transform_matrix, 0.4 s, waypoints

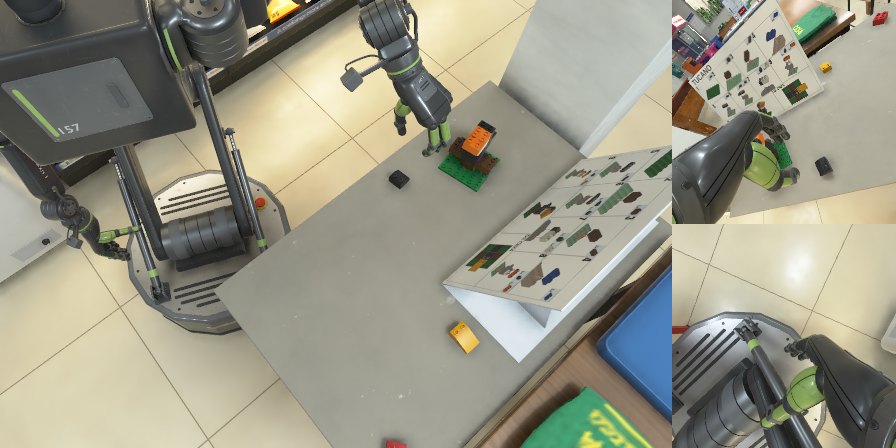R 8 -187 380, 2 78 -63, 27 -61 -74, 96, tips 15 -12 123, 21 106 124, 4 106 125, -13 107 122, -28 104 102. L 216 515 889, 1 0 -100, -84 -54 -1, 45, tips 15 -17 125, 24 -77 126, 7 -77 125, -10 -40 66, -22 -39 59. Base. Camera 650 245 1624, -39 10 -92, 29 96 -2
right matrix: 0.962 0.274 0.017 0.008 0.160 -0.609 0.776 -0.187 0.223 -0.744 -0.630 0.380; gripper: 0.096; thumb: 0.015 -0.012 0.123; index: 0.021 0.106 0.124; middle: 0.004 0.106 0.125; ring: -0.013 0.107 0.122; little: -0.028 0.104 0.102
left matrix: 0.544 -0.839 0.012 0.216 -0.839 -0.545 -0.003 0.515 0.009 -0.009 -1.000 0.889; gripper: 0.045; thumb: 0.015 -0.017 0.125; index: 0.024 -0.077 0.126; middle: 0.007 -0.077 0.125; ring: -0.010 -0.040 0.066; little: -0.022 -0.039 0.059
base: 0.000 0.000 0.000

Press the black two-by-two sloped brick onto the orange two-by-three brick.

right matrix: 0.962 0.273 0.016 0.008 0.160 -0.610 0.776 -0.186 0.222 -0.744 -0.630 0.380
left matrix: 0.526 -0.850 0.014 0.214 -0.850 -0.527 -0.009 0.491 0.016 -0.007 -1.000 0.790; index: 0.024 -0.078 0.125
